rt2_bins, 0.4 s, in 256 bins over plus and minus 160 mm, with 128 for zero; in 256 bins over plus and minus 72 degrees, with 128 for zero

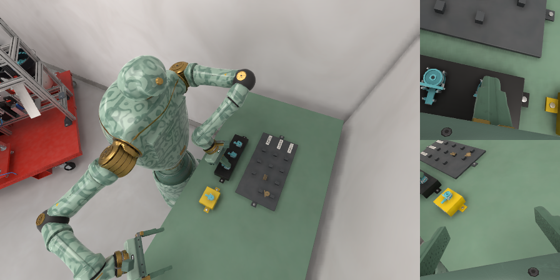R 349 -424 171, 59 60 -55, 69 -72 -5, 110. L 414 -3 62, 59 -4 -81, -6 -100 0, 0. Base. Camera 565 -361 916, -29 45 -85, 91 42 -8

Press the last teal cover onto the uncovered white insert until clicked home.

0 128 128 128 128 128 128 0 129 128 121 128 128 128 255 128 128 128
